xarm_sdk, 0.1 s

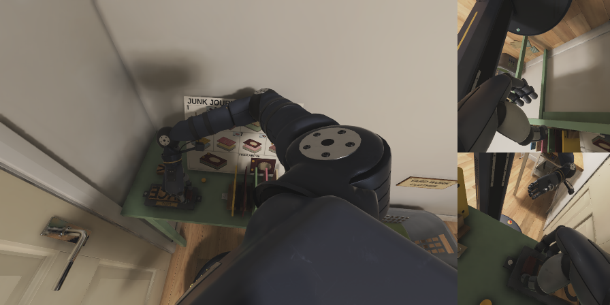R 381 -155 45, -15 -13 -98, -57 82 -2, 22, tips 15 21 124, 15 70 125, 7 45 63, -10 42 56, -22 41 51. L 143 88 -29, 41 -91 5, 44 25 86, 50, tips 15 -14 124, 21 -79 125, 4 -79 125, -12 -80 122, -27 -82 109. Base. Head -49 54. Camera 98 -55 665, 39 -44 -81, -75 -66 0
right.set_servo_cartesian([381.4, -155.1, 45.2, -179.1, -11.4, -145.1])
right.set_gripper_position(192)
right.move_thumb(14.8, 20.7, 124.4)
right.move_index(14.9, 69.8, 125.0)
right.move_middle(6.6, 45.1, 62.6)
right.move_ring(-10.2, 41.7, 56.2)
right.move_little(-22.4, 40.7, 51.0)
left.set_servo_cartesian([143.3, 88.4, -28.6, 86.6, 30.0, 22.8])
left.set_gripper_position(440)
left.move_thumb(15.1, -14.3, 124.5)
left.move_index(21.0, -79.1, 125.5)
left.move_middle(4.1, -79.0, 125.4)
left.move_ring(-12.4, -80.2, 121.6)
left.move_little(-27.5, -82.0, 109.2)
base.move(0.0, 0.0, 0.0)
head.move(-48.9, 54.1)

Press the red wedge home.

right.set_servo_cartesian([383.8, -159.6, 56.2, -179.5, -12.0, -145.1])
right.set_gripper_position(223)
right.move_thumb(14.9, 18.4, 124.4)
right.move_index(15.0, 73.5, 125.0)
right.move_middle(6.6, 44.1, 68.6)
right.move_ring(-10.3, 40.8, 60.2)
right.move_little(-21.4, 39.7, 54.0)
left.set_servo_cartesian([143.2, 88.3, -28.6, 86.6, 30.0, 22.8])
left.set_gripper_position(444)
left.move_thumb(15.2, -13.8, 124.5)
left.move_index(21.0, -79.1, 125.6)
left.move_middle(4.1, -78.5, 124.9)
left.move_ring(-12.5, -80.2, 121.6)
left.move_little(-27.3, -82.4, 109.1)
